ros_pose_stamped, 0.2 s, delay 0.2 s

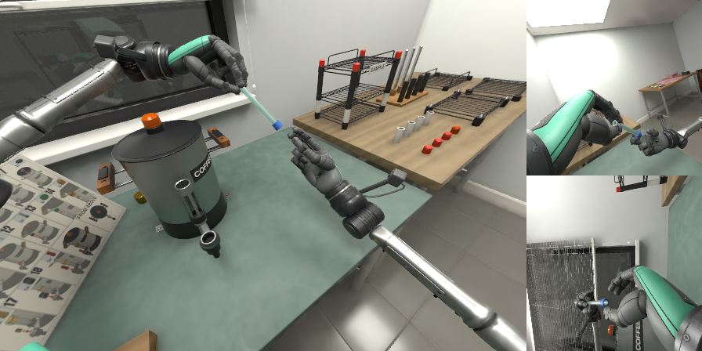R 575 104 975, -13 70 70, 94 30 -12, 30, tips 15 24 124, 24 69 126, 7 69 125, -10 40 66, -21 39 60. L 571 223 1087, 2 -73 -68, -45 60 -66, 1, tips 15 -38 124, 23 -52 125, 7 -56 125, -10 -43 56, -22 -42 51. Base. Head 20 24. Camera 208 32 1179, 71 31 -63, 33 -94 -9
right_pose: {position: {x: 0.5752, y: 0.1038, z: 0.9755}, orientation: {x: -0.271, y: -0.274, z: -0.524, w: 0.760}}
right_gripper: {position: 0.0298}
right_thumb: {thumb_x: 0.0150, thumb_y: 0.0244, thumb_z: 0.1243}
right_index: {index_x: 0.0240, index_y: 0.0689, index_z: 0.1255}
right_middle: {middle_x: 0.0065, middle_y: 0.0695, middle_z: 0.1249}
right_ring: {ring_x: -0.0099, ring_y: 0.0401, ring_z: 0.0665}
right_little: {little_x: -0.0215, little_y: 0.0390, little_z: 0.0600}
left_pose: {position: {x: 0.5714, y: 0.2226, z: 1.0869}, orientation: {x: 0.215, y: -0.890, z: 0.392, w: 0.084}}
left_gripper: {position: 0.0012}
left_thumb: {thumb_x: 0.0154, thumb_y: -0.0379, thumb_z: 0.1239}
left_index: {index_x: 0.0234, index_y: -0.0520, index_z: 0.1246}
left_middle: {middle_x: 0.0069, middle_y: -0.0563, middle_z: 0.1254}
left_ring: {ring_x: -0.0103, ring_y: -0.0431, ring_z: 0.0562}
left_little: {little_x: -0.0219, little_y: -0.0416, little_z: 0.0507}
base: {forward: 0.0000, left: 0.0000, turn_left: 0.000}
head: {pan: 0.349, tilt: 0.424}

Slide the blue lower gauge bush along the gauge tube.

right_pose: {position: {x: 0.5731, y: 0.1082, z: 0.9786}, orientation: {x: -0.273, y: -0.267, z: -0.526, w: 0.760}}
right_thumb: {thumb_x: 0.0151, thumb_y: 0.0247, thumb_z: 0.1243}
right_index: {index_x: 0.0240, index_y: 0.0689, index_z: 0.1256}
right_middle: {middle_x: 0.0065, middle_y: 0.0694, middle_z: 0.1249}
right_little: {little_x: -0.0211, little_y: 0.0388, little_z: 0.0603}
left_pose: {position: {x: 0.5713, y: 0.2228, z: 1.0870}, orientation: {x: 0.215, y: -0.890, z: 0.392, w: 0.084}}
left_gripper: {position: 0.0000}
left_thumb: {thumb_x: 0.0153, thumb_y: -0.0509, thumb_z: 0.1191}
left_index: {index_x: 0.0226, index_y: -0.0495, index_z: 0.1237}
left_middle: {middle_x: 0.0058, middle_y: -0.0453, middle_z: 0.1195}
left_ring: {ring_x: -0.0106, ring_y: -0.0426, ring_z: 0.0559}
left_little: {little_x: -0.0215, little_y: -0.0416, little_z: 0.0506}
base: {forward: 0.0001, left: 0.0002, turn_left: 0.000}
